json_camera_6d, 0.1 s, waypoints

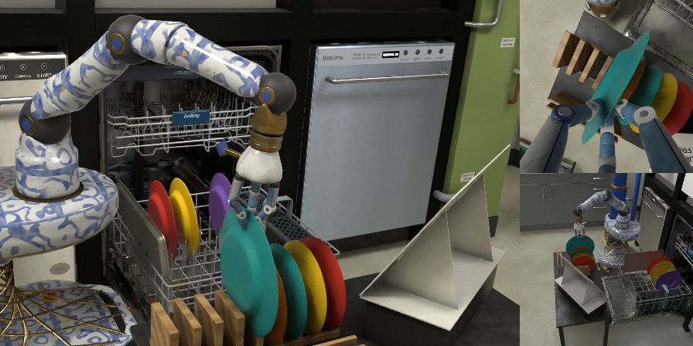R -21 89 1289, -19 92 35, 88 0 48, 0, tips 0 -9 146, 4 4 145, -4 4 146. Base. Camera 1264, 6 -93 -36
{"arm": {"position": [-0.021, 0.089, 1.289], "rotation": [-0.441, -0.396, 0.806, 0.877, 0.002, 0.481], "gripper": 0.000, "thumb": [0.000, -0.009, 0.146], "index": [0.004, 0.004, 0.145], "middle": [-0.004, 0.004, 0.146]}, "base": [0.000, 0.000, 0.000]}

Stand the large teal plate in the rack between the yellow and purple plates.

{"arm": {"position": [-0.025, 0.040, 1.286], "rotation": [-0.440, -0.396, 0.805, 0.877, 0.002, 0.481], "gripper": 0.011, "thumb": [0.000, 0.009, 0.136], "index": [-0.014, -0.008, 0.130], "middle": [0.015, -0.009, 0.130]}, "base": [0.000, 0.000, 0.000]}
